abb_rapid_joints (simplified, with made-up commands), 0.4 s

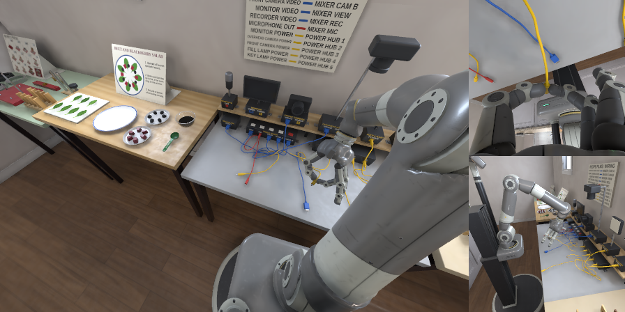R joints 9 14 -2 113 -23 95 81, 406 -42 139, -42 17 -89, -53 -84 9, 4, tips 0 -14 158, 30 94 176, 0 13 161, -30 98 175. Torso joints 659. Base. Head 16 52. Camera 12 177 701, 59 17 -79, 28 -96 0
MoveAbsJ [9.3,14.1,-1.7,112.8,-23.3,95.2,81.3], v10, fine, tool0;
g_MoveTo 3.8;
Set_thumb [0.0,-14.4,158.5];
Set_index [30.3,94.4,176.3];
Set_middle [0.0,12.7,161.2];
Set_ring [-30.3,97.8,175.0];
Set_torso [658.9];
Set_base [0.0,0.0,0.0];
Set_head [16.1,51.9];

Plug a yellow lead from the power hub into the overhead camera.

MoveAbsJ [7.3,9.0,0.4,113.0,-27.5,89.7,73.8], v80, fine, tool0;
g_MoveTo 0.0;
Set_thumb [0.0,3.6,146.5];
Set_index [30.3,94.3,176.4];
Set_middle [0.0,-15.3,140.1];
Set_ring [-30.3,94.8,176.0];
Set_base [-0.2,0.0,0.0];
Set_head [16.2,51.9];
